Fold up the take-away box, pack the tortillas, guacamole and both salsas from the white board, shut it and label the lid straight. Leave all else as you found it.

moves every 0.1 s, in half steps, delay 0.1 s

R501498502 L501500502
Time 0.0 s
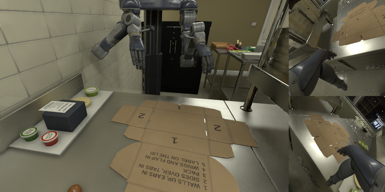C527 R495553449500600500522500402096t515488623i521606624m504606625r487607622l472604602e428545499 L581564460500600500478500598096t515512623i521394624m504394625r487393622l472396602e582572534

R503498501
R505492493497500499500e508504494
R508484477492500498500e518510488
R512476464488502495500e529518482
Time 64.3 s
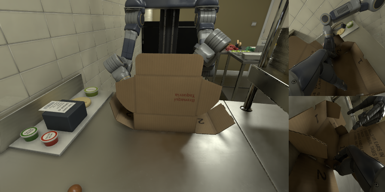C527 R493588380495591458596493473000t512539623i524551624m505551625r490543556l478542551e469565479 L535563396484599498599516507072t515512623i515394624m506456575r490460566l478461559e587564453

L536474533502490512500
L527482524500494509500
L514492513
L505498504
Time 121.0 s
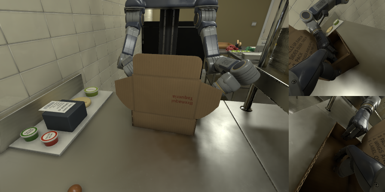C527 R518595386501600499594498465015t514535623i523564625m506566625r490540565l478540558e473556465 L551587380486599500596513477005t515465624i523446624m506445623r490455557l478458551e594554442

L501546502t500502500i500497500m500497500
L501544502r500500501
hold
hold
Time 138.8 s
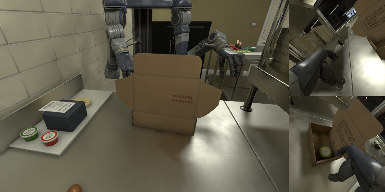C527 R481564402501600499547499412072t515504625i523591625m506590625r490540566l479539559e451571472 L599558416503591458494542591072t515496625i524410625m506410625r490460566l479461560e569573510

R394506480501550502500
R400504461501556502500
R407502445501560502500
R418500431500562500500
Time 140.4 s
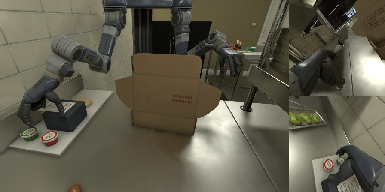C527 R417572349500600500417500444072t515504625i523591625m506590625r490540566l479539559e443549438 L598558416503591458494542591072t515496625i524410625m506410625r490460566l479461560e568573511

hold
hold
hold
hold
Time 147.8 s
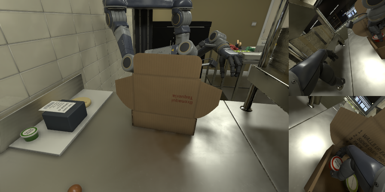C527 R540584377500600501474501403042t515517624i524573625m506573625r490543556l478542551e483553446 L599558416503591458494542591072t515496625i524410625m506410625r490460566l479461560e568573511

R496552502
R498538501t500506499i499497500m500496499
R498518501t500502500i500499500m500499500
Rt500499500i500501500m500501500
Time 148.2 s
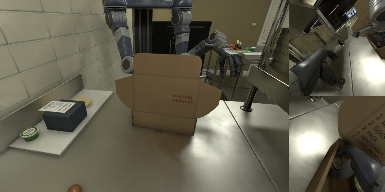C527 R540593377500600501474501403042t515516624i524573625m506573625r490543556l478542551e482555448 L599558416503591458494542591072t515496625i524410625m506410625r490460566l479461560e569573511

Rt500498500i500502500m500502500
Rt500497500i500503500m500503500
Rt500496500i500504500m500504500
Rt500491500i500510500m500511500r500498504l500498504
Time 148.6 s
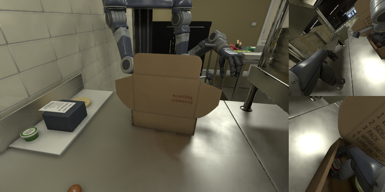C527 R540593377500600500474500403049t515513624i524576625m506577625r490543556l478542551e482555448 L599558416503591458494542591072t515496625i524410625m506410625r490460566l479461560e569573511

R499500503t500494500i500510500r500499504l500499503
Rr500498507l501498506
Rl500500503
Rr500500504l500500503
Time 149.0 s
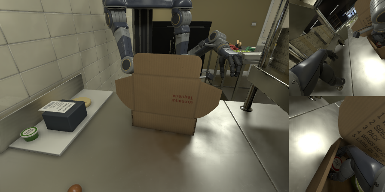C527 R540593377500600500474500403064t515507624i524586625m506586625r490541562l478540556e482555448 L599558416503591458494542591072t515496625i524410625m506410625r490460566l479461560e569573511

Rr500500502l500500502
Rr500500502
hold
Rr500500502l500500501
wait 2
R496498500l501499501
hold
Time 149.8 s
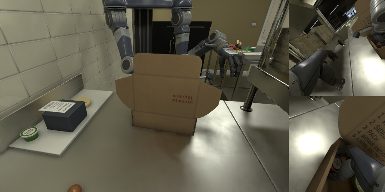C527 R540593377500600500474500403064t515507624i524586625m506586625r490541566l478540559e482555448 L599558416503591458494542591072t515496625i524410625m506410625r490460566l479461560e569573511

hold
R496500502
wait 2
R497468504
R498434505
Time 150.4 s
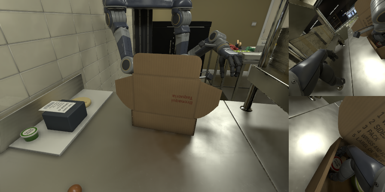C527 R540591377500600500474500403064t515507624i524586625m506586625r490541566l479539560e482555448 L599558416503591458494542591072t515496625i524410625m506410625r490460566l479461560e569573511

R500410509
R497402511t500496500i500504500m500504500
R476410519500498500500e492486481
R451428526501496502500t500497500
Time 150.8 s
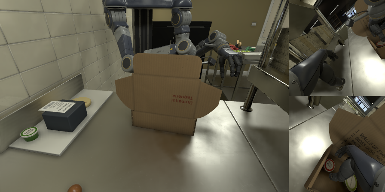C527 R539573379500600500475500403068t515505624i524588625m506588625r490541566l479539560e483552444 L599558416503591458494542591072t515496625i524410625m506410625r490460566l479461560e568573511

R422460533502496504500
R403488538500496504500
R395498540500496504500
R396500542501496506500
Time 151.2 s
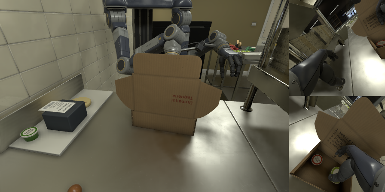C527 R521566386498600500478499403072t515503624i524590625m506590625r490541566l479539560e471559449 L599558416503591458494542591072t515496625i524410625m506410625r490460566l479461560e568573511

R397500541501496506500
R397500541501496506500
R396498540
R396498540502496504500
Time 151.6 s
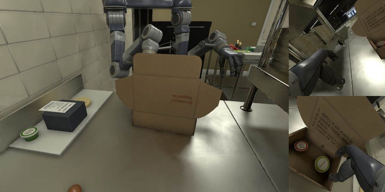C527 R499566394495600500481499402072t515503624i524590625m506590625r490541566l479539560e461567460 L599558416503591458494542591072t515496625i524410625m506410625r490460566l479461560e569573510

R395498533501494506500
R395500524500494509500
R396500508500494509500
R395498495500492509500e475504520
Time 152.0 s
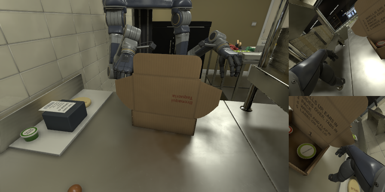C527 R475565400490600500485498401072t515503624i524590625m506590625r490541566l479539560e455571472 L599558416503591458494542591072t515496625i524410625m506410625r490460566l479461560e569573510

R398498475501490511500
R403500459502488512500
R410502446500488513500
R413500440500488513500
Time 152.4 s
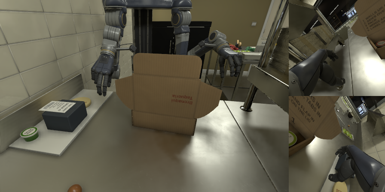C527 R453565393482598500493499400072t515503624i524590625m506590625r490541566l479539560e449570470 L599558416503591458494542591072t515496625i524410625m506410625r490460566l479461560e569573510

R416500436500488513500
R417500433499486514500
R418500435499486514500
R418500435500488513500
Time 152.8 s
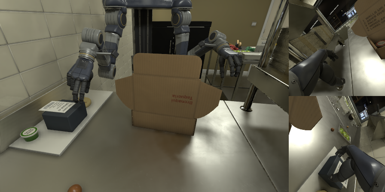C527 R434566377472596498504499400072t515503624i524590625m506590625r490541566l479539560e442566461 L599558416503591458494542591072t515496625i524410625m506410625r490460566l479461560e569573510

R418500435499488512500
R418502435498488513500
R417508442498488513500e462468475
R416514454498492510500
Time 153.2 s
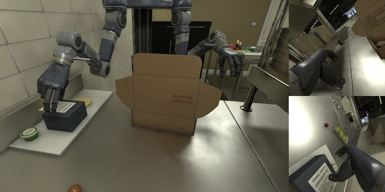C527 R415566362464593495513500401072t515503624i524590625m506590625r490541566l479539560e434559454 L599558416503591458494542591072t515496625i524410625m506410625r490460566l479461560e569573510

R422520469498494505500
R435522480
R449520489
R461516496499500503500
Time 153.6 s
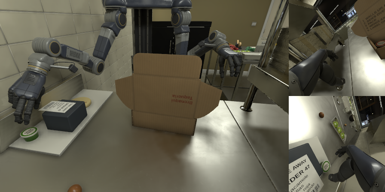C527 R399571355461592494516500401072t515503624i524590625m506590625r490541566l479539560e429554451 L598558416503591458494542591072t515496625i524410625m506410625r490460566l479461560e568573511

R481508499
hold
hold
hold
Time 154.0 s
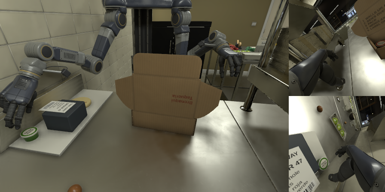C527 R395573355460592494516500401072t515503624i524590625m506590625r490541566l479539560e429554451 L598558416503591458494542591072t515496625i524410625m506410625r490460566l479461560e568573511

hold
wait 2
R505498504
hold
hold
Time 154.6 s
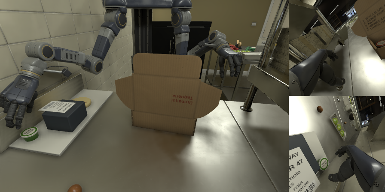C527 R395573355460591494516500401072t515503624i524590625m506590625r490541566l479539560e429554452 L598558416503591458494542591072t515496625i524410625m506410625r490460566l479461560e568573511

hold
R501524502
R501552502
R502566504
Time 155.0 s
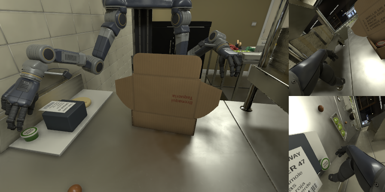C527 R395579355460592494516500401072t515503624i524590625m506590625r490541566l479539560e430556453 L598558416503591458494542591072t515496625i524410625m506410625r490460566l479461560e568573511

R502564504
R500554504
R500540504
R502520504
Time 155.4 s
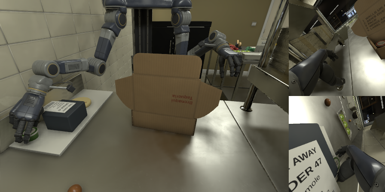C527 R395590355460591493516500401072t514503624i524590625m506590625r490541566l479539560e432558455 L598558416503591458494542591072t515496625i524410625m506410625r490460566l479461560e568573511

hold
Rt501506500i500495500m500495500
R502510504498500501500
Ri500495500m500495500
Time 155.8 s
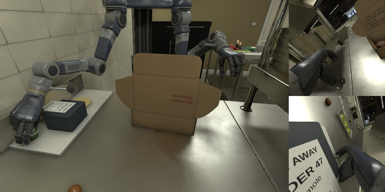C527 R395590355461592494517500401065t514506624i524586625m506587625r490541566l479539560e432558455 L599558416503591458494542591072t515496625i524410625m506410625r490460566l479461560e568573511

Rt501506500i500495500m500495500
Ri500495500m500495500
Rt501505500i500495500m500495500
Rt501505500i500495500m500495500
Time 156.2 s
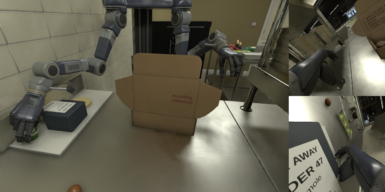C527 R395590355461592493517500401055t514511624i524581625m506581625r490541566l479539560e432558455 L599558416503591458494542591072t515496625i524410625m506410625r490460566l479461560e569573510

Rt501505500i500495500m500495500
Rt501505501i500495500m500495500
Rt501500501i500495500m500499500
Ri500495500
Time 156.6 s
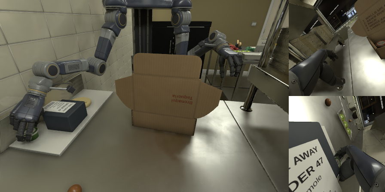C527 R395590355461592493517500401049t513512624i524575625m506577626r490541566l479539560e432558455 L599558416503591458494542591072t515496625i524410625m506410625r490460566l479461560e569573510

Ri500495500
Rt502504500i499500500m500498500
Rt502509499i499499499m500496499r500500497l500500498
Rt502511499i499498499m500495499
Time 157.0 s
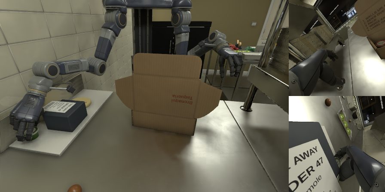C527 R395590355461592493517500401048t514512624i524574625m506576626r490541566l479539559e432558455 L599558416503591458494542591072t515496625i524410625m506410625r490460566l479461560e569573510

Rt502511499i500496499m500495499r500500497l501500497
Ri500495500r500500497l501501497
Rr500500497
Rm500495499r500500497l500500498
